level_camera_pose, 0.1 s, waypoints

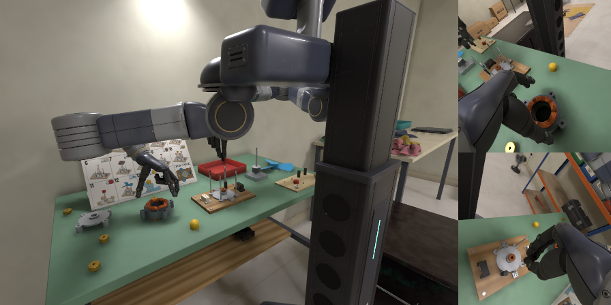R -28 216 792, 0 100 1, -21 1 -98, 5, tips 15 35 124, 24 54 125, 7 56 125, -11 42 56, -22 41 51. L -244 310 653, 2 95 -31, -100 0 -5, 96, tips 15 12 123, 24 -106 124, 6 -106 126, -10 -40 66, -21 -39 59. Base. Camera 388, 0 26 97, 100 2 0
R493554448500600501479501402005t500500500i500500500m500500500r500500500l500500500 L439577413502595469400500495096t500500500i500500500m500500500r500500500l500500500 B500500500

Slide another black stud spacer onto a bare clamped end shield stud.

R481559443500600501478501402000t501510497i499495498m500495498 L439577413502595470400500494096t500500501l500499499 B501500500
